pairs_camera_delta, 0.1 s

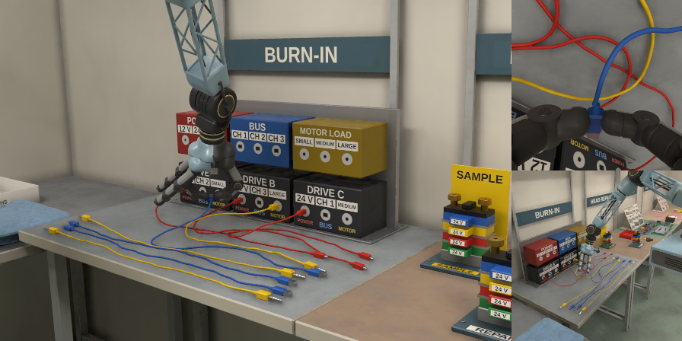R -113 71 1653, -6 83 55, -100 -1 -8, 8, tips 0 -18 157, 30 126 156, 0 14 160, -30 124 158. Camera 1330, -3 -98 -20

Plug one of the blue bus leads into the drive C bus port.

position x=+49 y=+6 z=-31 rotation rx=+0.2 ry=+9.9 rz=+1.5 grip=-8 thumb thumb_x=+0 thumb_y=+18 thumb_z=-11 index index_x=+0 index_y=+0 index_z=+0 middle middle_x=+0 middle_y=-28 middle_z=-19 ring ring_x=+0 ring_y=+2 ring_z=-2
